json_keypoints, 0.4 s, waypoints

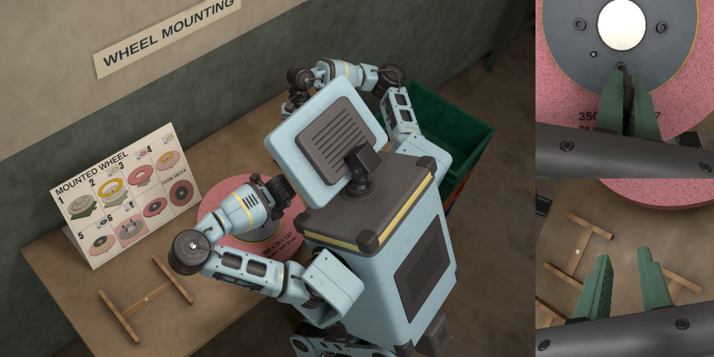R 423 -183 203, -36 41 -84, 88 46 -16, 24. L 346 89 169, 24 -10 -96, -38 -92 0, 6. Base. Camera -183 931 1733, 31 -49 -81, -79 -61 6
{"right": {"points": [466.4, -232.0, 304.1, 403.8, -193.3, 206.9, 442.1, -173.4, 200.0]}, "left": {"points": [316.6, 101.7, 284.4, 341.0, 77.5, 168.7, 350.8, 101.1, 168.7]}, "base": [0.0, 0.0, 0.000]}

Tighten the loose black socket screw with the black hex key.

{"right": {"points": [466.5, -232.0, 304.1, 403.9, -193.2, 206.8, 442.2, -173.3, 199.9]}, "left": {"points": [320.9, 100.1, 287.2, 348.0, 80.5, 171.5, 354.1, 99.6, 171.4]}, "base": [-0.1, 0.1, 0.000]}
